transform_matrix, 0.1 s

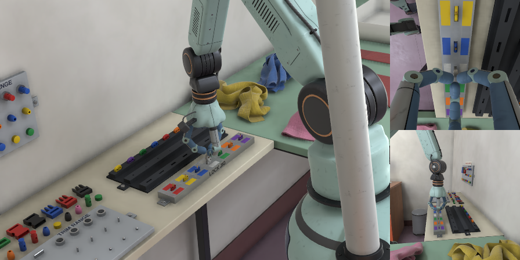R 339 -264 45, 0 0 -100, 69 -72 0, 8, tips 0 -11 132, 11 6 132, -11 6 132. Base. Camera -176 1067 855, 34 -82 -46, -94 -34 -7
matrix: 0.723 0.691 0.002 0.339 0.691 -0.723 0.001 -0.264 0.002 0.000 -1.000 0.045; gripper: 0.008; thumb: 0.000 -0.011 0.132; index: 0.011 0.006 0.132; middle: -0.011 0.006 0.132
base: 0.000 0.000 0.000

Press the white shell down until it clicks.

matrix: 0.723 0.691 0.002 0.339 0.691 -0.723 0.001 -0.264 0.002 0.001 -1.000 0.043; gripper: 0.000; thumb: 0.000 -0.007 0.132; index: 0.007 0.004 0.132; middle: -0.007 0.004 0.132
